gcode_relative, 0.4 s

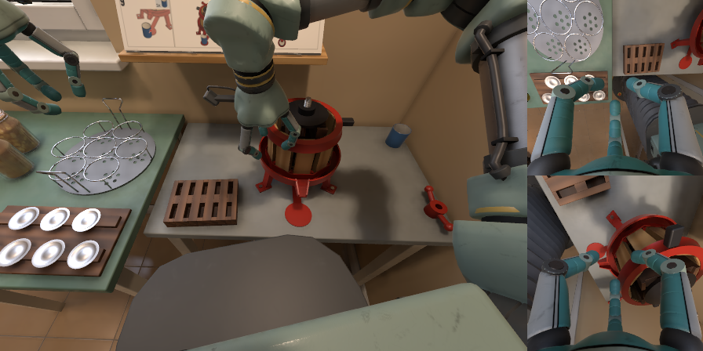R 428 -89 214, 12 -18 -98, 57 -80 21, 53, tips 0 -35 147, 30 17 146, -30 17 146. L 485 259 328, 6 -15 -99, 31 -94 16, 37, tips 0 27 146, 22 -13 146, -23 -13 146. Base. Head -11 51. Camera 100 -13 523, 61 -12 -78, -19 -98 0

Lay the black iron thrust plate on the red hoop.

T1 G91 G1 X4.9 Y-8.6 Z-0.3 A0.0 B0.0 C0.0 S53.8
T2 G91 G1 X-0.2 Y-0.6 Z0.2
